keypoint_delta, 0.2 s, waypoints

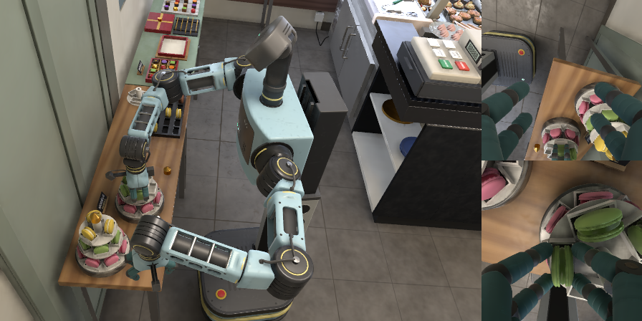R -213 1088 832, 0 100 0, -28 0 96, 17, tips 19 -16 131, 19 17 131, -19 17 131, -19 -16 131. L -119 962 509, -6 98 20, -96 0 -28, 63, tips 19 40 131, 19 -40 131, -19 -40 131, -19 40 131. Base. Camera 1203, 8 73 68, 99 -11 0

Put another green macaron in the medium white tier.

R500498500501499495498500504t500498500i500502500m500502500r500498500 L500500500500500501500500500t500500500i500500500m500500500r500500500 B500500500
